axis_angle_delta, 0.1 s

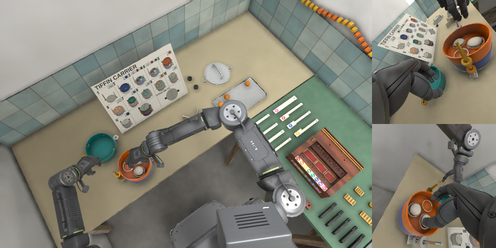R 499 102 974, 1 0 -100, 34 94 1, 46, tips 13 10 104, 20 68 105, 5 69 105, -8 34 55, -18 33 50. L 600 272 930, -1 -1 -100, -52 85 0, 24, tips 13 -21 104, 18 -58 105, 3 -58 105, -10 -58 102, -23 -59 92. Base. Camera 185 76 2026, 31 -21 -93, -57 -82 0

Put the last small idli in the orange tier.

right position: 0.0 -5.9 3.5; rotation: 0.03 0.07 -1.00 7.0; gripper: 4.6; thumb: 0.0 0.0 0.0; index: 0.0 0.0 0.0; middle: 0.0 0.1 0.0; ring: 0.0 0.0 0.0; little: 0.0 0.0 0.0
left position: 4.8 -0.2 0.2; rotation: 0.72 -0.68 0.14 0.8; thumb: 0.1 0.0 0.0; index: 0.0 0.1 0.0; little: 0.0 0.0 0.0
base: 0.0 0.0 0.0
